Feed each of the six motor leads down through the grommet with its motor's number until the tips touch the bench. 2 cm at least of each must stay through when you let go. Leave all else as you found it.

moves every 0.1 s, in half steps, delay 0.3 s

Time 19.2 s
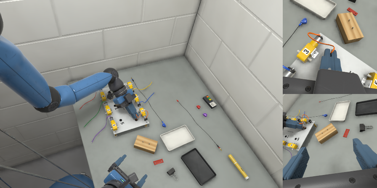C552 R509713323544555571576520438094e426665228 L511738392554566448434496425001e427673368

hold
L500500500
hold
hold
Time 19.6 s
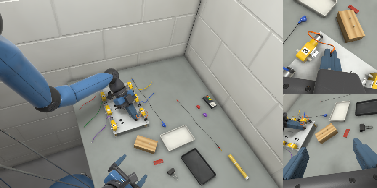C552 R509713323544555571576520438094e426665228 L511739392553567449434496425012e427673368

hold
hold
hold
hold
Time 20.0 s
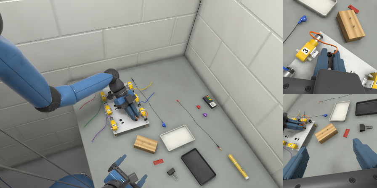C552 R509713323544555571576520438094e426665228 L511739392553567449434496425013e427673368

L497496503500500500509
L492494506502500501500
L487490513504506501500
L483484517510512500500
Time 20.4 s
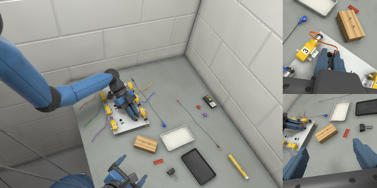C552 R509713323544555571576520438094e426665228 L511738393553567449434496425013e427673368

L485478521518518500500
L485474521526522500500
L488472524527526502500
L491472524526526500500
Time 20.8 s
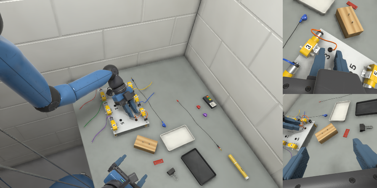C552 R509713323544555571576520438094e426665228 L508735396549572450428502431022e427673368

L498472524526526500500
L502474525527528502500
L505476528527528502500
L508480528526526500500
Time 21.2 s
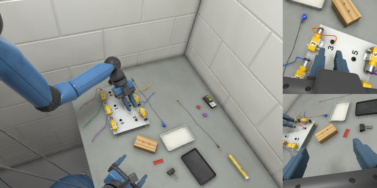C552 R509713323544555571576520438094e426665228 L506729401540581457416514448022e428672369

L514482530527526499500
L517484532528526500500
L519490534527526502500
L523494535527526502500
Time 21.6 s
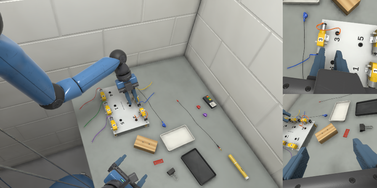C552 R509713323544555571576520438094e426665228 L508724408532589468407522470022e431671371

L528498536526526500500
L529502537527526499500
L529508537528526500500
L529512537528526500500
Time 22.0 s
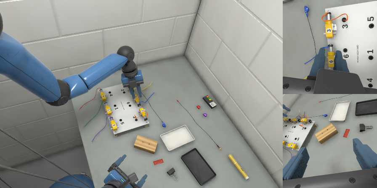C552 R509713323544555571576520438094e426665228 L512723414526594479404525491022e436670374

L531518538528526500500
L530524535527526502500
L530528533527526499500
L529534531527526499500
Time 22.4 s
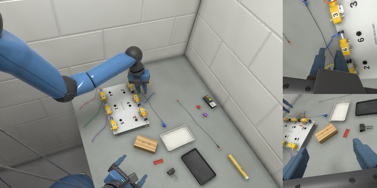C552 R509713323544555571576520438094e426665228 L520726424524597496405524519022e443667377

L527538527528526500500
L521542522528526500500
L516540516527526499500
L511538509527526499500
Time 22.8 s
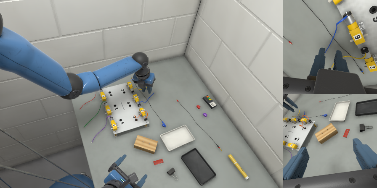C552 R509713323544555571576520438094e426665228 L526733431524596511411517543022e448665378

L507532504527524499500
L506526499526522500500
L503516500518518500500
L498510499511512499500
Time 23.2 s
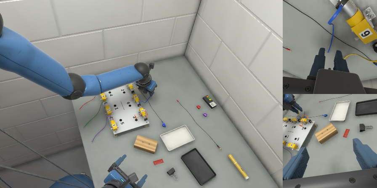C552 R509713323544555571576520438094e426665228 L529742433528593525422507562022e448665377

hold
hold
hold
hold
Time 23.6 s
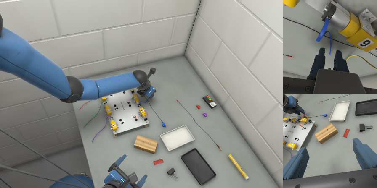C552 R509713323544555571576520438094e426665228 L529744433531590531428500569022e447666375

L503506500502500501492
L506514499
L504518501500500500500
L503522500
L502520501
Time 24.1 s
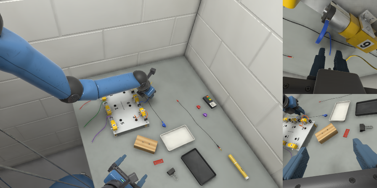C552 R509713323544555571576520438094e426665228 L530745433530590532428500569022e448665375

L500514500
hold
hold
hold
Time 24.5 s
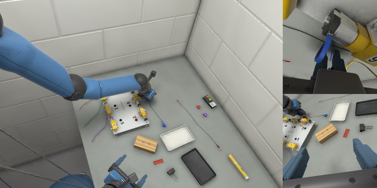C552 R509713323544555571576520438094e426665228 L530750433530590532428500569014e450664377

L500500500500500500486
hold
hold
hold
hold
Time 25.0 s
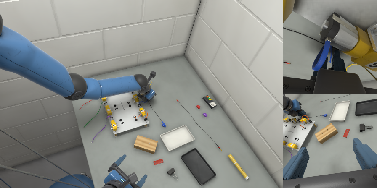C552 R509713323544555571576520438094e426665228 L530750433530590532428500569014e450664377

L500500500
hold
hold
hold
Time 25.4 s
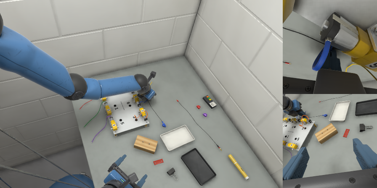C552 R509713323544555571576520438094e426665228 L530750433530590532428500569001e450664377

hold
L500494500
L500486500
L498474499497498500500
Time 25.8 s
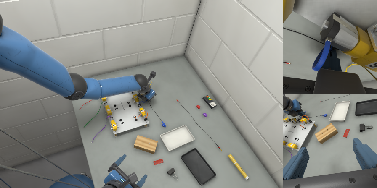C552 R509713323544555571576520438094e426665228 L530750433530590532428500569001e450664377

L496464499496494499500
L494454498490488497500
L493450496484480494500
L491448498479476493500
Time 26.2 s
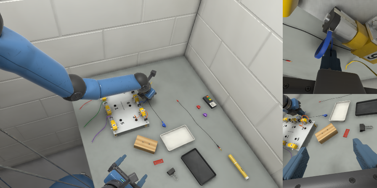C552 R509713323544555571576520438094e426665228 L530746433530590531427501568001e448665375

L490452497477474494500
L488456495477472494500
L488458493477470494500
L486462491477472494500
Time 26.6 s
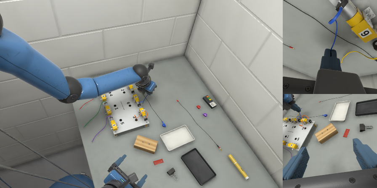C552 R509713323544555571576520438094e426665228 L528735432530592524418512555001e445667375

L485466493477472494500
L484468492475472495500
L485470490475472492500
L483474489475472492500
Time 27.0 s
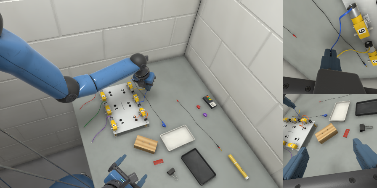C552 R509713323544555571576520438094e426665228 L525726431530594514409524533001e443667376

L483478489477472494500
L483480486477472494500
L482484488477472494500
L482486488477472494500
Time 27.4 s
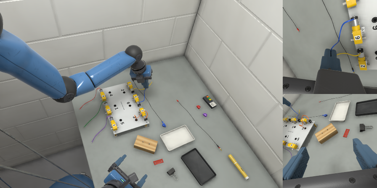C552 R509713323544555571576520438094e426665228 L522721429533594504406532511000e441668376

L482490485475472492500
L482494485475472492500
L482496485477472494500
L483498483477472494500
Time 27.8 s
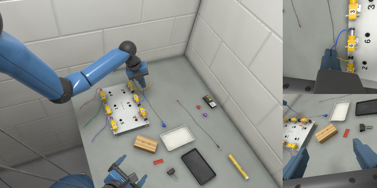C552 R509713323544555571576520438094e426665228 L518717425538592494409537481000e436670375

L483500483475472492500
L480504483475472492500
L481508482477472494500
L483512483477472494500
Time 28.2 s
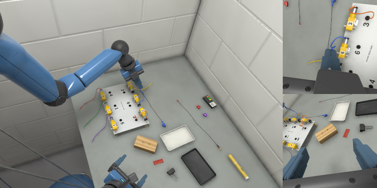C552 R509713323544555571576520438094e426665228 L514716422544589487417536458000e432671373

L483512483477474494500
L483516483477472494500
L484518482477472494500
L486520483476472491500
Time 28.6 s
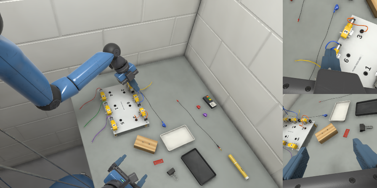C552 R509713323544555571576520438094e426665228 L510718419552583482430530435000e427672369

L486522486476472491500
L487520487477472494500
L489516488477472494500
L492516488478474495500
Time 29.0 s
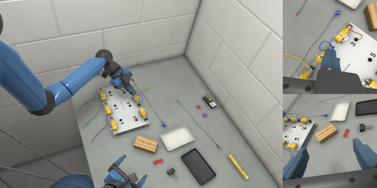C552 R509713323544555571576520438094e426665228 L507722415561577480447520417000e422674364

L495512491481476495500
L497508495485482496500
L497504497493490496500
L498502499497496497500
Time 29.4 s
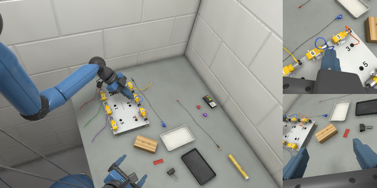C552 R509713323544555571576520438094e426665228 L504726412569570480467506406000e418674360

hold
hold
hold
hold
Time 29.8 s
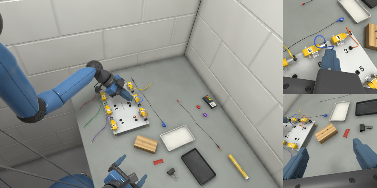C552 R509713323544555571576520438094e426665228 L504727411572567482476500403000e416674358

hold
hold
L499502504497500497500
L498504506495500496500
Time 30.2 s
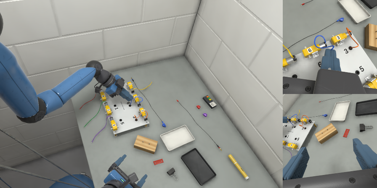C552 R509713323544555571576520438094e426665228 L504727411572567482475500403000e416674358

L496504507494500495500
L496502507494500495500
L499502504
L499502502
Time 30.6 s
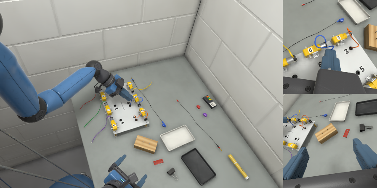C552 R509713323544555571576520438094e426665228 L504727412573565480475498403000e417674358

L500502500
hold
hold
hold
